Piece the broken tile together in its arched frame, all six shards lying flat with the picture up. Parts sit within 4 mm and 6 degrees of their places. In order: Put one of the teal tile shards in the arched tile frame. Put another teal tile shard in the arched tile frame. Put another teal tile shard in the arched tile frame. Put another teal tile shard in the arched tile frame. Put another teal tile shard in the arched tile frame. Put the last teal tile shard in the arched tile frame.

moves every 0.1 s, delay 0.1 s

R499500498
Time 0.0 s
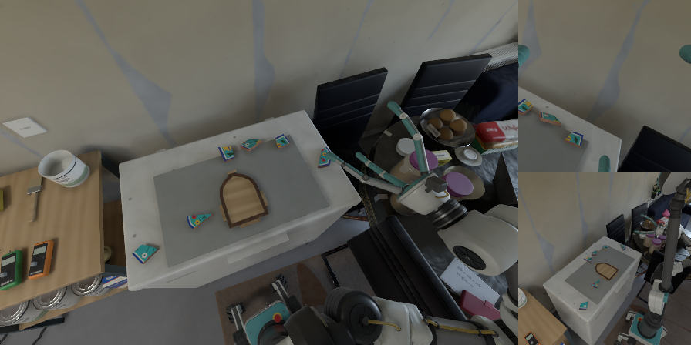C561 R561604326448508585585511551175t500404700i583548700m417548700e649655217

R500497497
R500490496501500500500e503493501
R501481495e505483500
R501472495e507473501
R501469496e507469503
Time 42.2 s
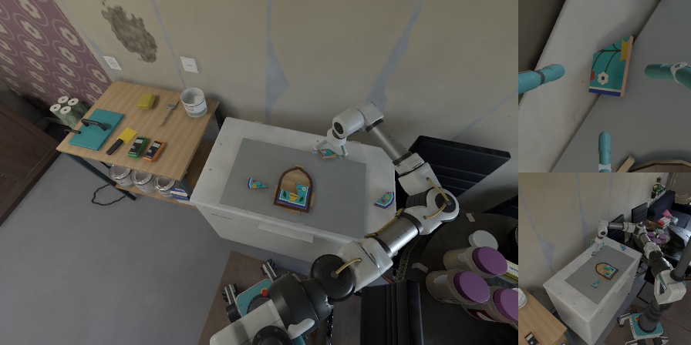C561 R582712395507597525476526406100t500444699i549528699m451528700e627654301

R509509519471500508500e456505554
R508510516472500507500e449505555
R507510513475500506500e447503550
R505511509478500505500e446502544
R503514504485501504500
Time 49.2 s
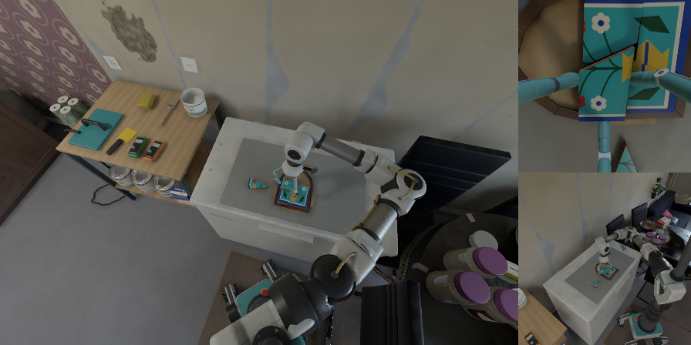C562 R533721352500600499427499431062t500462699i532518699m467519700e614658318

R503502496495499502500
R502503500491499503500
R501503501489499504500
R501503501490499504500
hold
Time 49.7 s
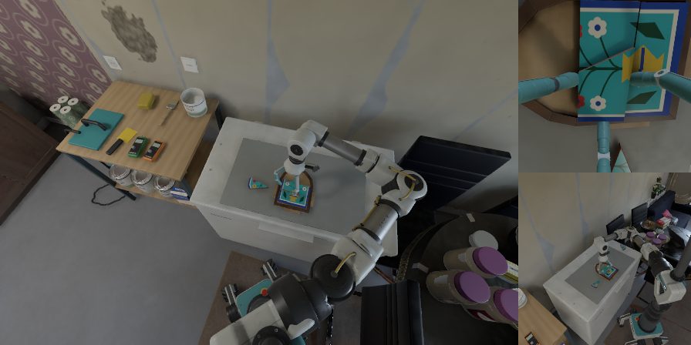C562 R534722351496599489429490431062t500462699i532518699m466518700e615658317

R500500499497500501500
hold
R499500499
hold
hold
R499501499t500503500i498498500m502499500
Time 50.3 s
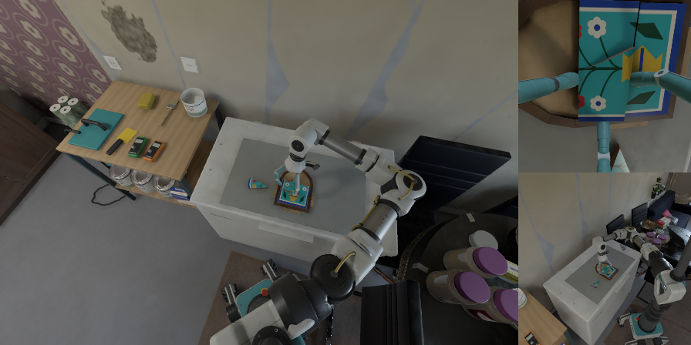C562 R534722351495599485429486431062t500462699i532518699m466518699e614659318

Rt500499500i499500500m500500501
R500501498i501500500m499500500
R500501498t500498500i502501500m498501500
Rt500498500i503501500m498501499
R499499499t500497500i504502500m497502500
R499491500500498500500t500492500i509505500m493504500
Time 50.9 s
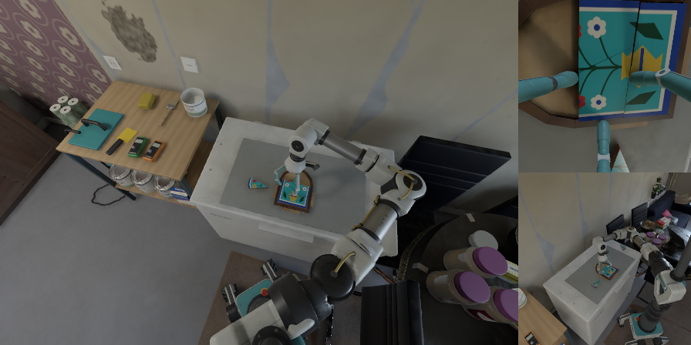C562 R534722351495599485429486431067t500459699i534519699m464519700e614659318

R497482501502496501500i509505500m494505500
R493477500508490501500t500495500i505503500
R489477498515483501500
R483481497522475501500
R479485496527469500500
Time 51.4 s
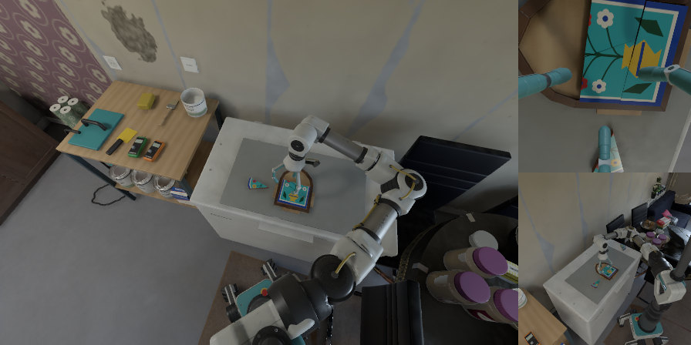C562 R531715352495600495439493421084t500452699i542524699m458524700e614658318

R474489496528461498500
R470492497525455496500
R466494499519450493500e487498512
R463496500513448490500e482499518
R462498501509447488500e477498521
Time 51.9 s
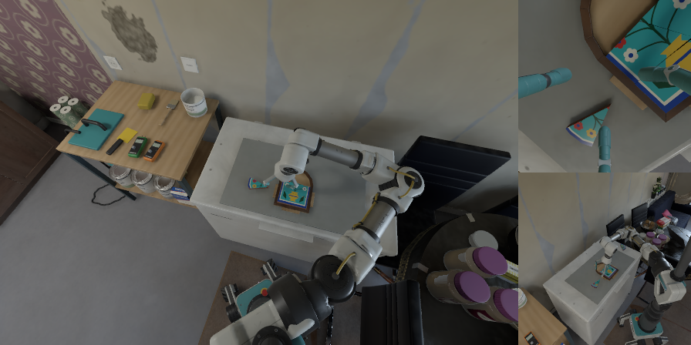C561 R519711354492596527497526404084t500452699i542524699m458524699e612657320

R462500501507446487500
R463503501505446487500
R463505502502446486500
R464508504496448486500
R466510505489452485500
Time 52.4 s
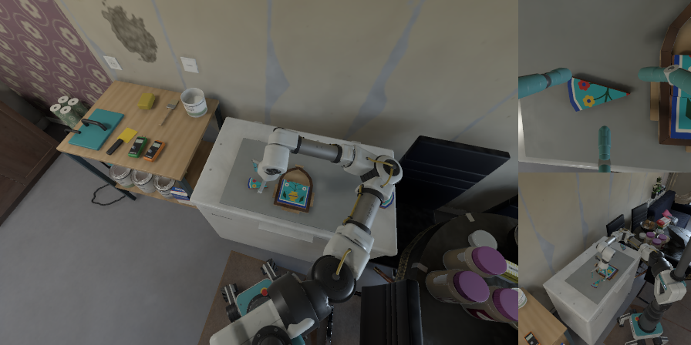C561 R503711355489596526571526435084t500452699i542524699m458524699e599657331

R471512504485460486500
R477514503484469488500
R485516502488480492500e471503513
R491518500492488495500
R496513500497494498500
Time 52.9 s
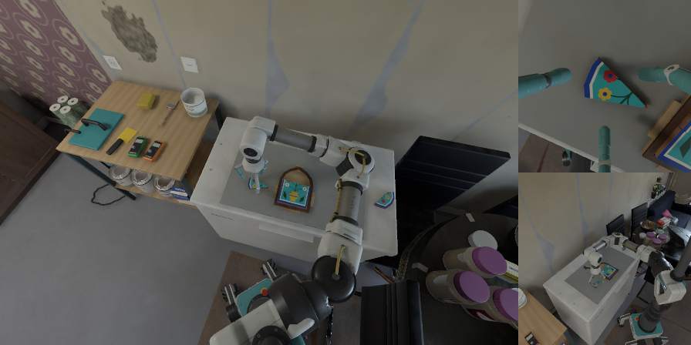C562 R494717355499600502597501476084t500452699i542524699m458524699e582660340

hold
hold
hold
R500506498t500503500i497499500m502499500
R500511498t500505500i496498500m504498500
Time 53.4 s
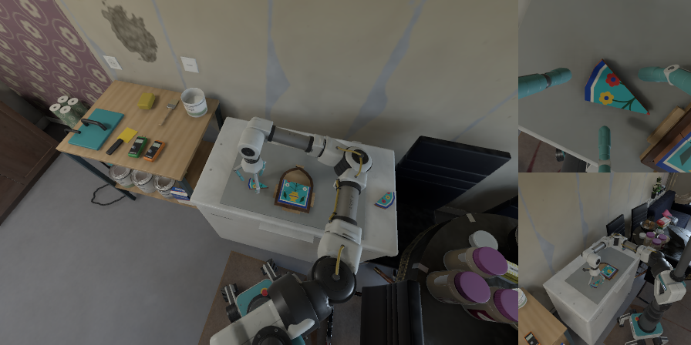C562 R493720355500600500598500479084t500452699i542524699m458524699e580660341

R500514498t500505500i496498500m504498500
R499513499t500505500i496497500m504498500
R499511499t500505500i496497500m504497500
R499509499t500505500i496498500m504497500
R500506498t500505500i496498500m504497500
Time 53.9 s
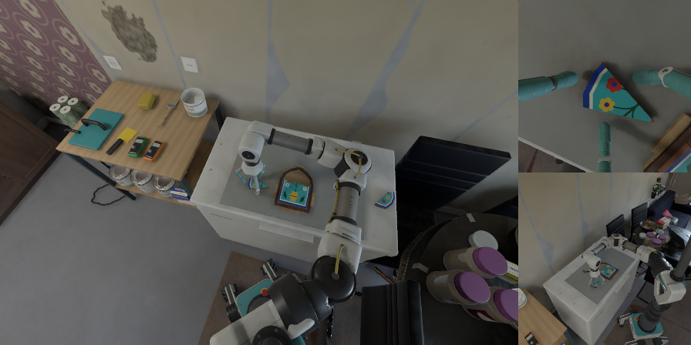C562 R493724355500600500598500479071t500459699i537521699m463521700e580662341

Rt500505500i496498500m505498500
Rt500505500i496498500m505498500
Rt500505500i496498500m505498500
Rt500505500i496498500m504497500
Rt500505500i496497500m504497500
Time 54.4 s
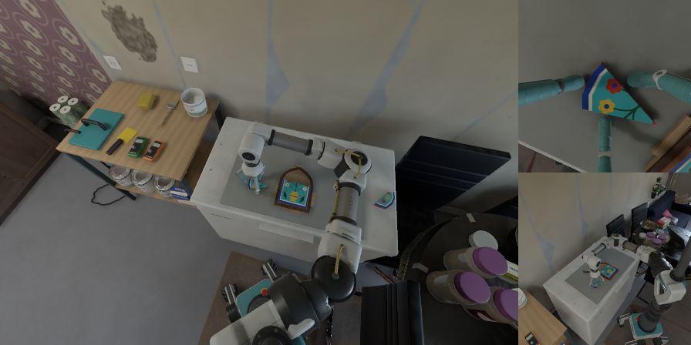C562 R493726355500600500598500479054t500468699i530518699m471517700e580663341

Rt500505500i496497500m504497500
Rt500505500i496497500m505498500
Rt500505500i495498500m505498500
Rt500499500i495498500m501500500
Rt500503499i496498499m504497499
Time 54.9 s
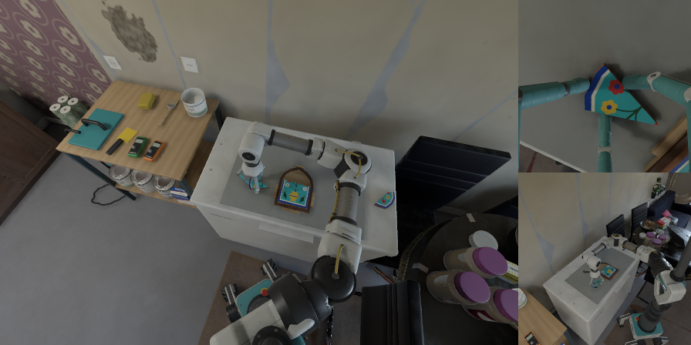C562 R493726355500600500598500479042t500475700i525514700m476515700e580663341

Rt500505499i494496498m507495498
Rt500506499i495497498
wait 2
R499499499t500504499i494497499
R499497499
R500491499500501500500
R501484499500503500500
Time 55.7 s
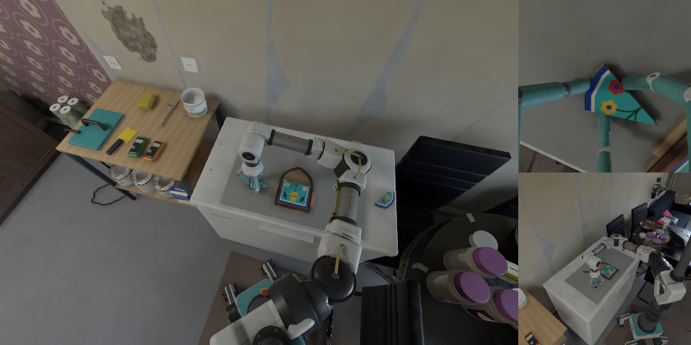C562 R493725355500600500598500479041t500475699i525514699m476514700e580663341

R506477498503509502500
R512472498507515504500
R519473497513523508500
R523477495518529512500
R528482494521536515500
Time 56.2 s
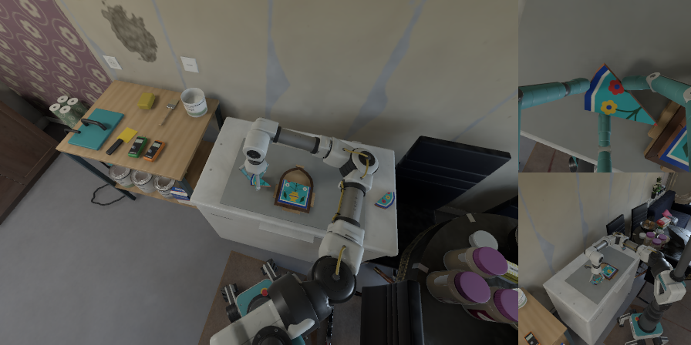C562 R497716356496600508593506464041t500475699i525514700m476514700e586659338

R530485495521540518500
R534488496517545520500
R536490497512548521500
R537492498505550521500
R537494500500550521500
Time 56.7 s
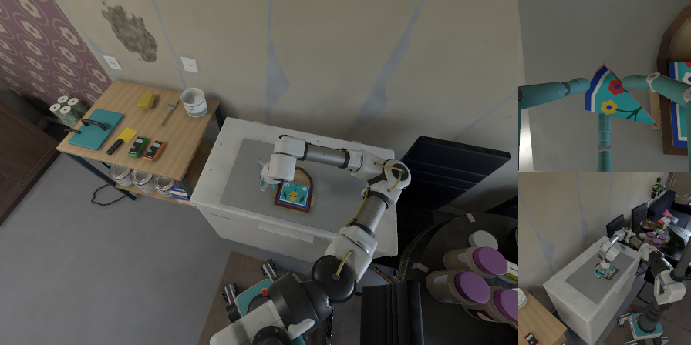C562 R509709357486590540552541425041t500475699i525514700m476514700e606657325

R538495501496551521500i495496498m507497498
R538497501495551521500
R538499501495551521500
R538501501496551520500
R538503501495551520500
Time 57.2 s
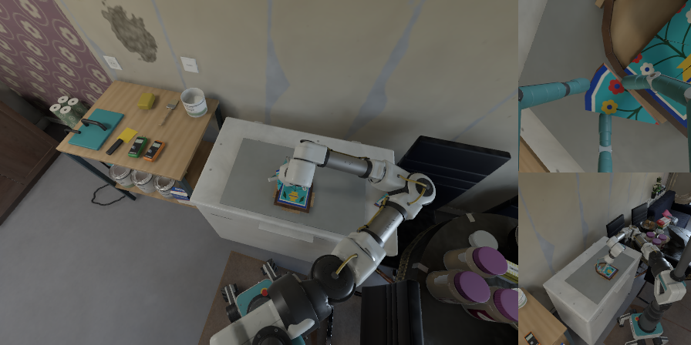C561 R526707358492588546473543414041t500475699i525514699m477514699e619655313

R538505501493551519500
R536506503488550517500
R535508505482549515500i493497499
R531510506477544512500
R527512506475539509500
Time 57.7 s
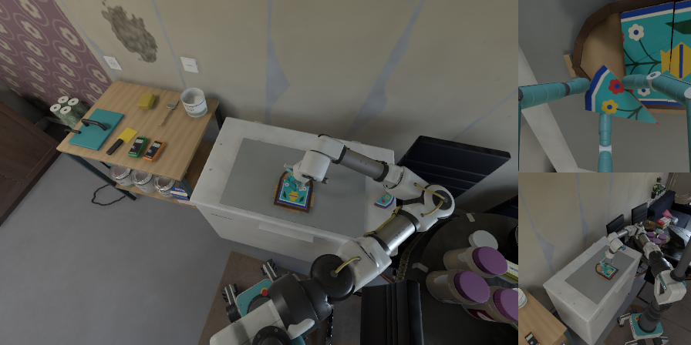C561 R542709359500593537412518455041t500475699i525513699m477514699e625654304

R522514505476531506500m505495498
R516515505478524503500
R511517503485516502500
R507518501491510501500
R503513499
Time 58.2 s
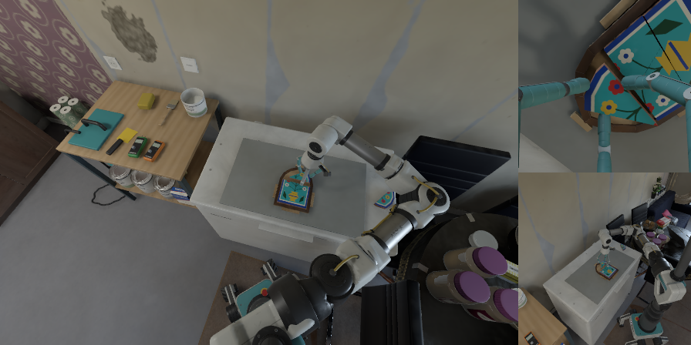C561 R551715359501600505400501494041t500475699i525514700m476513699e624655306

R501507498499502500500
hold
Rm507497499
hold
hold
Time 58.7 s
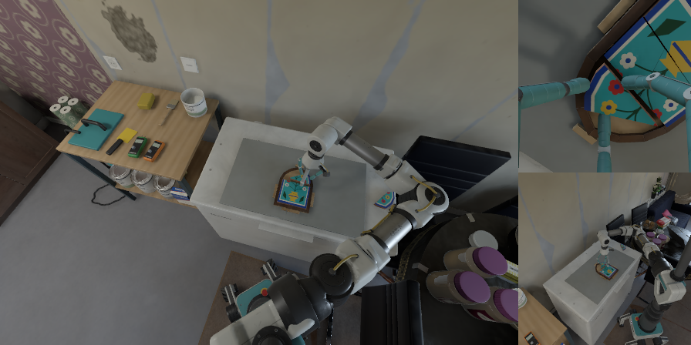C562 R553719359500600500400500501041t500475699i525514700m476513699e624656306

R500501499499500500500
R501503499499499500500
R501506499
R500507499
R499506497
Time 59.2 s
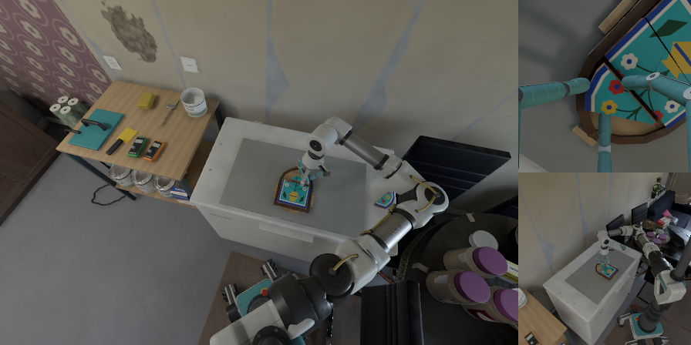C562 R553720359500600499400500500041t500475699i525514700m476514700e624656306

R499504496499500500500
R499502498495500500500
R499503500490500499500
R499503502487500499500
R499503502488500499500
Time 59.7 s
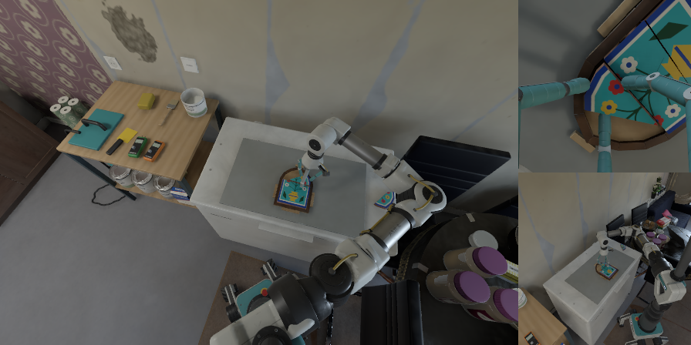C561 R553721359500600496400500500041t500475699i525514700m476514700e622657308

hold
hold
hold
hold
R500501498500500500500t500503499i496498499m505497499
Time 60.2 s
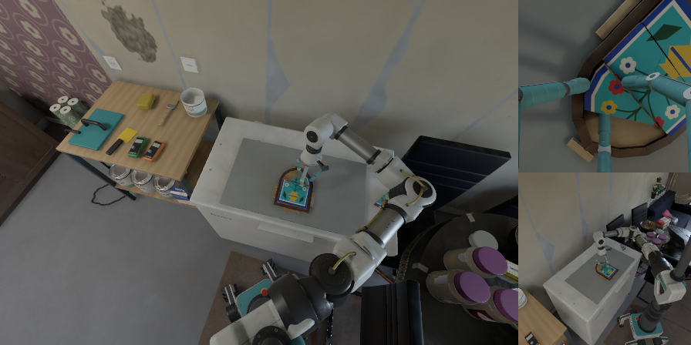C562 R553722358501599483400501500041t500475699i524514700m476514700e619658312

Rt500501500i499499500m502499500
Rt500499500i501500500m499500500
R499501499t500499500i501501500m499501500
Rt500498500i502501500m499501500
R500499499t500497500i503502500m498501500
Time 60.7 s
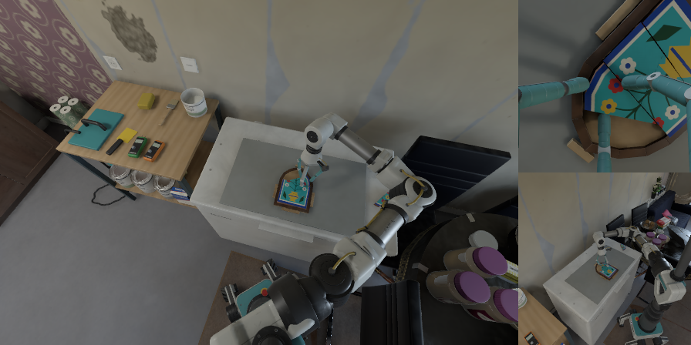C562 R553722358501599483400501500044t500474699i525514699m474514700e619658312

R502491499t500493500i506504500m495503499
R505482499502500500500t500489500i511507500m491505499
R510477496507500499500t500485500i513507500m488507500
R517478492514501498500t500484500i514508500m486508500
R523482488522501497500t500487500i510506500m489507500
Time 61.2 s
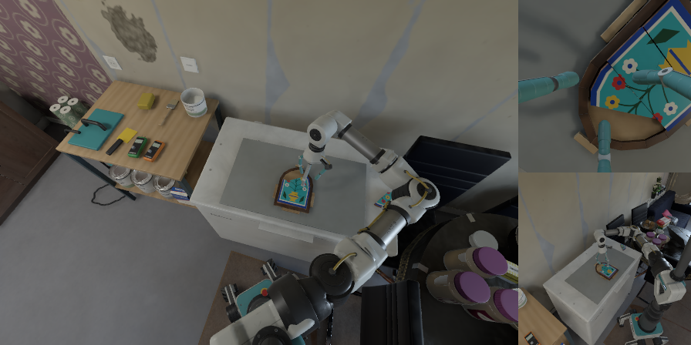C562 R555717358501599487400501500073t500458699i538522699m463521700e620657310

R528486485528501497500i505503500m494504500
R532489483530501495500
R536491481530502494500
R544493479527502492500e527480417
R553495477523503490500e521484414
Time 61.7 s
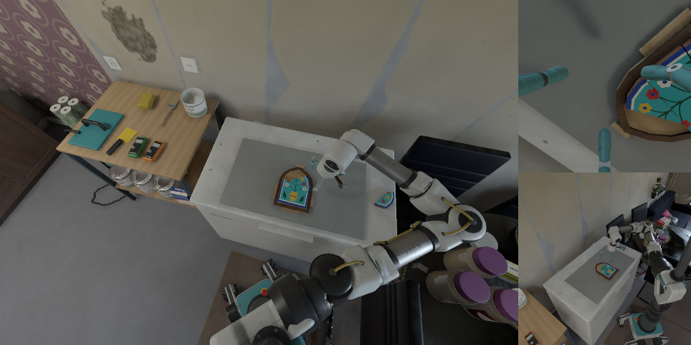C561 R569711355508596528400508504091t500448699i545526699m455526700e634648286

R562496477515504490500
R567498477506505491500
R571500478500505492500
R572502477497506493500
R573504477495506494500e495492444
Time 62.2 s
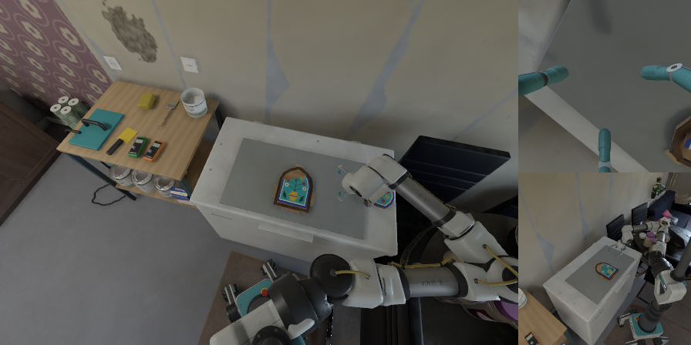C561 R598709347523588541403520512091t500448699i545526699m455526700e639642253

R573506478493506496500e494494453
R570509480489505501500e494496469
R566511483484505507500e497496486
R558513486480504513500e501499504
R549514490479503517500e504504518
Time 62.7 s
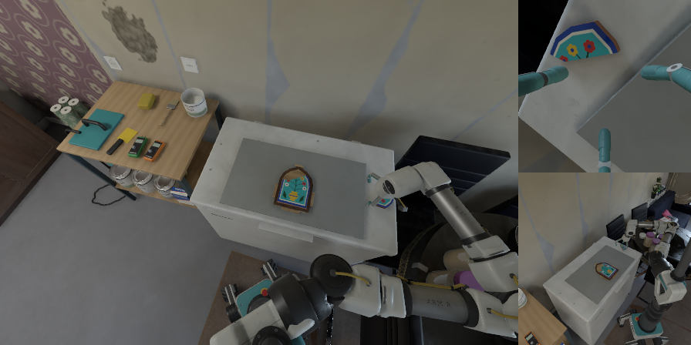C561 R628713338525594525404521516091t500448699i545526699m455526700e637638235

R538514493481501518500
R529515495484501517500
R519517496489501512500
R511518497494501507500
R504514498
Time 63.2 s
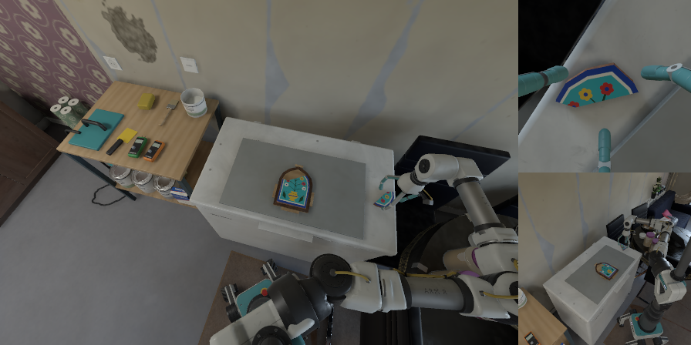C561 R641720333501600501401501516091t500448699i545526699m455526700e638641242

hold
hold
hold
hold
hold
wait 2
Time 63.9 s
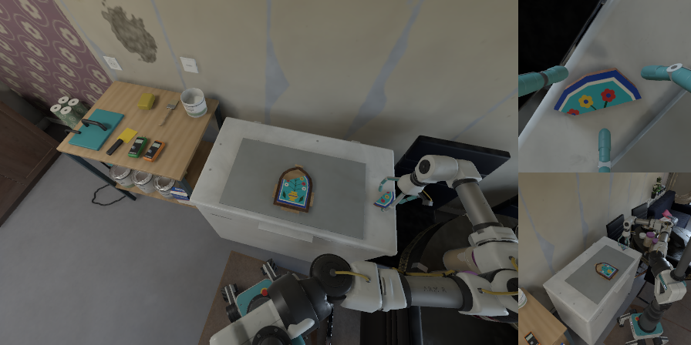C561 R641723333500600500401500516091t500448699i545526699m455526700e638641244

R499500500
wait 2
R499506499500502500500t500505500i496498500m504497500
R499511499500504500500
R499514498500504500500t500505500i496498500m504498500
R499513499500503500500t500505500i496497500m504498500
R499511499t500505500i496497500m505498500
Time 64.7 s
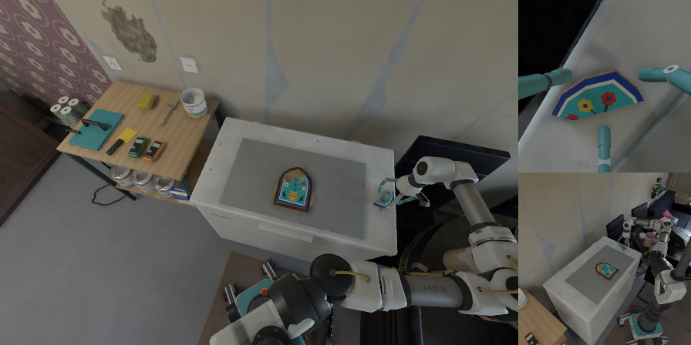C561 R641726333500600500402500519082t500453699i541524699m459524700e638642244

R499509499t500505500i496498500m504498500
Rt500505500i496498500m504497500
Rt500505500i496498500m504497500
Rt500505500i496498500m505497500
Rt500505500i496498500m505498500
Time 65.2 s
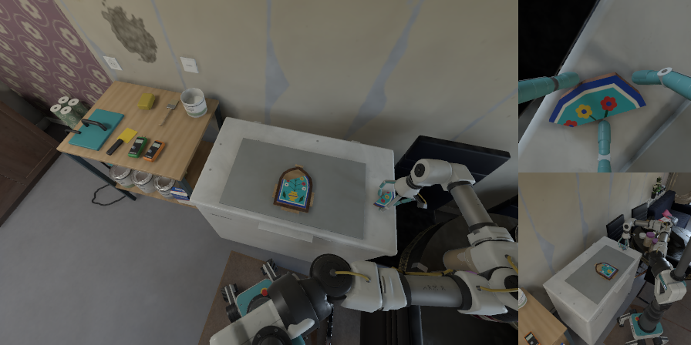C561 R641729333500600500402500520066t500462700i535520699m466520700e639642244

Rt500505500i496498500m505497500
Rt500505500i496498500m505497500
Rt500505500i496497500m505497500
Rt500499500i496497500m501500500
Rt500501500i499499500m502498499
Rt500506499i494497499m507495498
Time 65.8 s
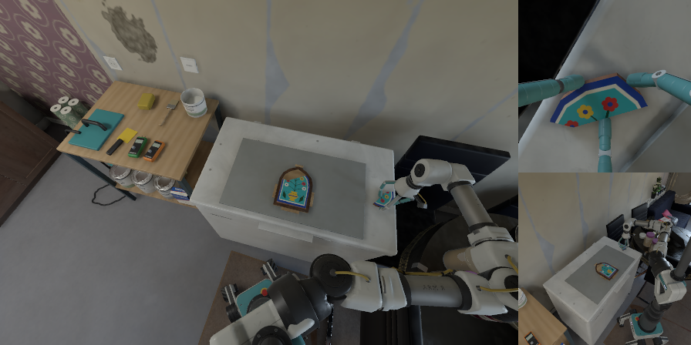C561 R641729333500600500402500520055t500467700i530517700m471518700e639642244

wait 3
R499499499
R499497499
R498490500e500502502
R496483500501498500500e500501501
R489475502502492497500e499497498
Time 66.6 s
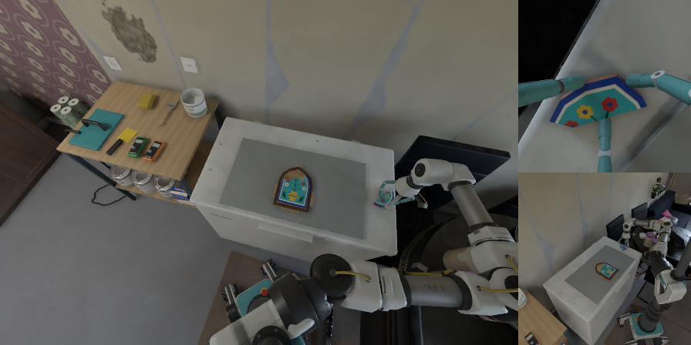C561 R641728333500600500402500520054t500468700i529517700m471517700e638642244

R480470505505485493500e499494495
R468470507510477487500
R459474509514471482500
R452479510515466478500
R447483512514462476500e498495493
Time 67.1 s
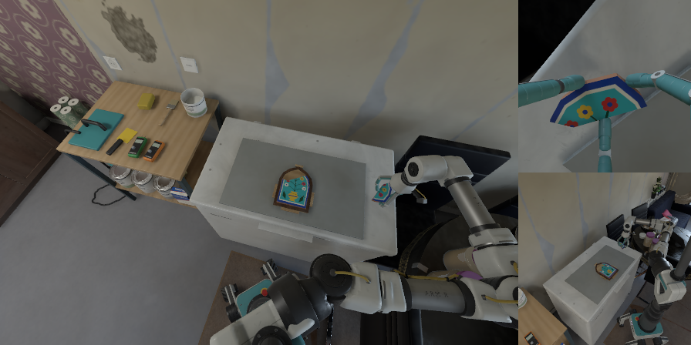C561 R633716336511599511401512497054t500468700i529517700m471517700e637639239

R442486516511458477500e500497505
R440488518507455479500e501498515
R438490520501454482500m506494499e503497528
R438492521496453484500e503499539
R438495522493453486500e502502546
